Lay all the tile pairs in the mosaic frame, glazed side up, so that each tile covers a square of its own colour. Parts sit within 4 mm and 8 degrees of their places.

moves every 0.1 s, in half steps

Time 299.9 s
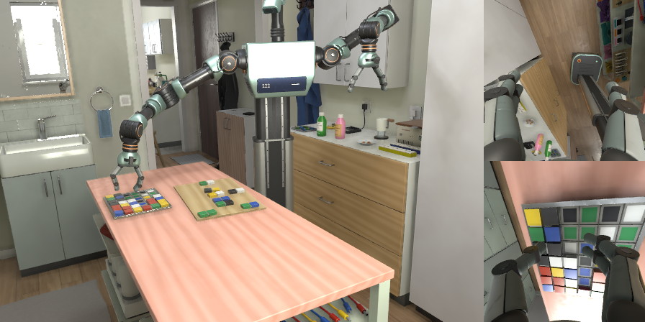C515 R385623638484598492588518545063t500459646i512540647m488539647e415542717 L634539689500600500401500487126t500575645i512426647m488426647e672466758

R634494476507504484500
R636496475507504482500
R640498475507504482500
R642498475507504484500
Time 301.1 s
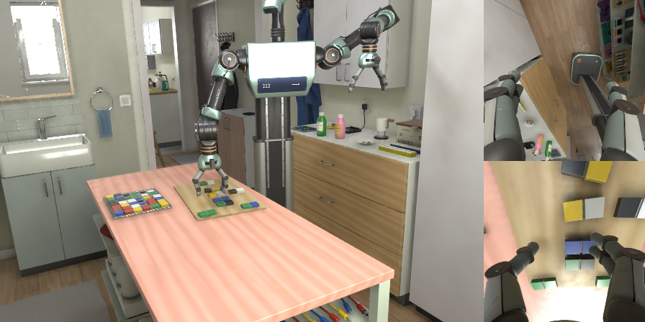C515 R471624623500600500592500539080t500451646i512548646m488547647e462578701 L634539689500600500401500487126t500575645i512426647m488426647e672466758

R551510493
R520506499
R502502500
hold
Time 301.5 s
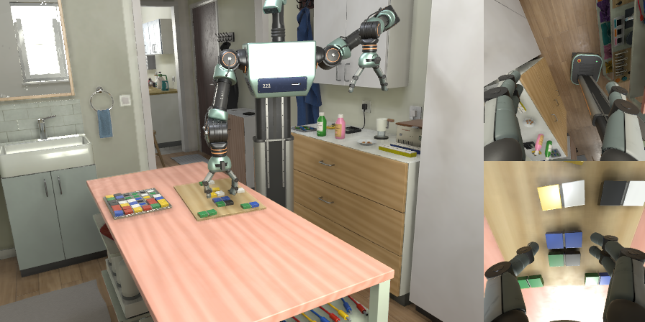C515 R478626622500600500592500538080t500451646i512548646m488547647e469580700 L634539689500600500401500487126t500575645i512426647m488426647e672466758

hold
hold
hold
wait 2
R496500502
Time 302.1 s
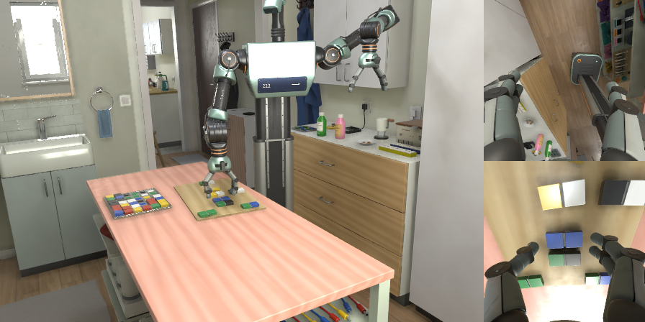C515 R478626622500600500592500538080t500451646i512548646m488547647e469580700 L634539689500600500401500487126t500575645i512426647m488426647e672466758

hold
hold
hold
R500508502t500506500i500495500m500496500
R500518504
